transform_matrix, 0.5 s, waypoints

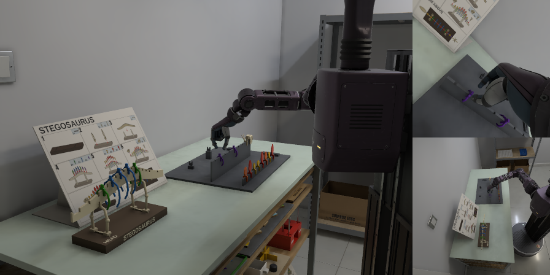R 352 -488 124, 0 0 -100, 92 -40 0, 9, tips 13 24 104, 13 54 105, 6 36 62, -9 34 56, -18 33 50. Base. Camera 342 908 474, 4 -97 -22, -100 -4 0
matrix: 0.403 0.915 0.001 0.352 0.915 -0.403 0.002 -0.488 0.002 0.000 -1.000 0.124; gripper: 0.009; thumb: 0.013 0.024 0.104; index: 0.013 0.054 0.105; middle: 0.006 0.036 0.062; ring: -0.009 0.034 0.056; little: -0.018 0.033 0.050
base: 0.000 0.000 0.000

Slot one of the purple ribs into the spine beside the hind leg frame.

matrix: 0.403 0.915 0.001 0.354 0.915 -0.403 0.002 -0.488 0.002 0.001 -1.000 0.099; gripper: 0.008; index: 0.013 0.055 0.105; ring: -0.009 0.034 0.055; little: -0.018 0.033 0.051
